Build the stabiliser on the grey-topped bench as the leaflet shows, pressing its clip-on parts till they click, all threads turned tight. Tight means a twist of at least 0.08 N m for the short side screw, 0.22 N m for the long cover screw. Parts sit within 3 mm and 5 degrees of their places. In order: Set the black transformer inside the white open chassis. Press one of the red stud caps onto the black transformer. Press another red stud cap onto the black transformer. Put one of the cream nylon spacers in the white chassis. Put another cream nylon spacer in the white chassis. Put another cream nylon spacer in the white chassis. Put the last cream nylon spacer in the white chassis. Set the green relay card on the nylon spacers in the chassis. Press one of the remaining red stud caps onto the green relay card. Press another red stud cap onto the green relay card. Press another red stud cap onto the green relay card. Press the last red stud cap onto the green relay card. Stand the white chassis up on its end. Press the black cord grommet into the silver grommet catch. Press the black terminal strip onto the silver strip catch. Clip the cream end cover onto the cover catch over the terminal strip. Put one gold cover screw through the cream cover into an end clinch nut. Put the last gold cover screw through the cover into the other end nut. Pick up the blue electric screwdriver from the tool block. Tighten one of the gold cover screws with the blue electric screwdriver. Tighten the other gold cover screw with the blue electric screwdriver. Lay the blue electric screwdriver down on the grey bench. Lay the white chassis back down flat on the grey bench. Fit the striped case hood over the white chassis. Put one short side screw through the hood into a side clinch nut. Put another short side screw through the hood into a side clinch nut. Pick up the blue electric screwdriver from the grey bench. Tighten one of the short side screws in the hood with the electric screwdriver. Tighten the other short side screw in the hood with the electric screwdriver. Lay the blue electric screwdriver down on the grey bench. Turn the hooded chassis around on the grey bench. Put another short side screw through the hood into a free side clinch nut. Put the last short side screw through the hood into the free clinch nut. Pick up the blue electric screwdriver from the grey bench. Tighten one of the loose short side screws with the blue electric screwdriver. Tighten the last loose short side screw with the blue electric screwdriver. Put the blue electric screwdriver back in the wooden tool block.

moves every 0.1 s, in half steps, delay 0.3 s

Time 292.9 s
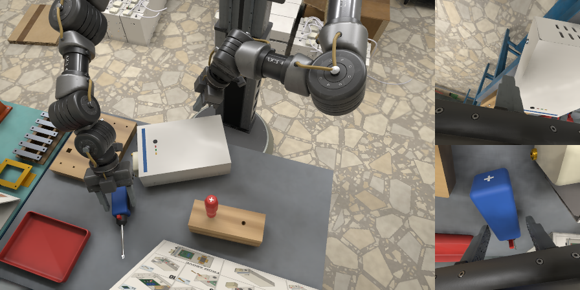C560 R433689313509589454598501520062e416610402 L483676386454589496509501400000e556600342

R602456515499468498460
R607464515499466498460
R600472512499468498470
R588484513499472498500
R559508508499482498500
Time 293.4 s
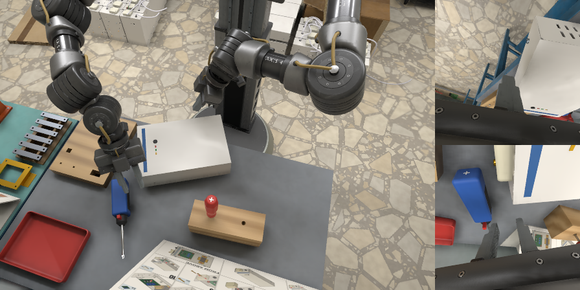C560 R447675320518588456593500538023e406607405 L483676386454589496509501400000e555600342

R529528504500490500500
R510524500
R503508501
hold
hold
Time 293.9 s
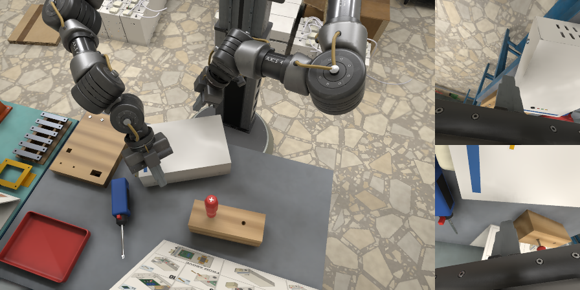C560 R464676322526588459584500553000e413608402 L483676386454589496509501400000e555600342

hold
hold
R500514500 L501516497499502498500
R500530500 L501534494
R501542502 L503542493
R501540504 L501540494
